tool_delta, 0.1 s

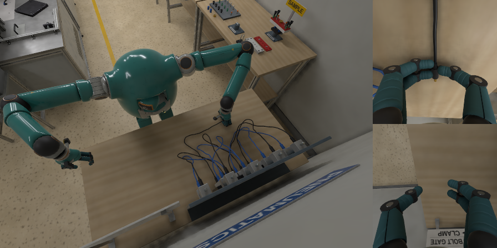R -477 798 205, 0 100 -1, 92 0 40, 50, tips 0 -34 146, 12 33 147, -12 33 147. L 267 973 542, 15 99 7, -43 0 90, 6, tips 0 13 129, 12 -10 130, -12 -11 130. Base. Camera 974, 2 88 47, 100 -2 0

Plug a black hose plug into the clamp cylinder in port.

R500500500500500500501t500500500i500500500m500500500 L500500500500500500494t500487492i500511494m500511494 B500500500
